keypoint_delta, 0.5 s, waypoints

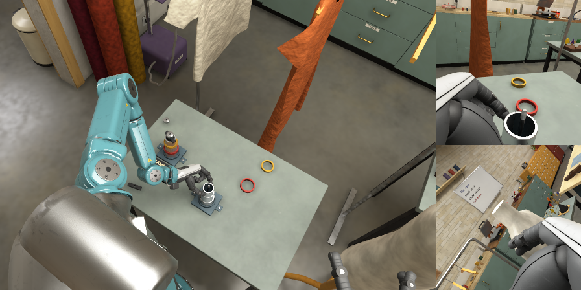R 266 502 79, 20 0 98, 97 15 -20, 96, tips 15 -12 123, 21 106 124, 4 106 125. L 48 1127 449, 62 68 -39, -53 0 -85, 20, tips 15 -23 124, 14 -71 125, 6 -45 63. Base. Camera 1247, 7 87 48, 100 -8 0

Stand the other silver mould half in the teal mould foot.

R500500500 L496495503504491492509491500t500504500i500497500m500500500 B500500500
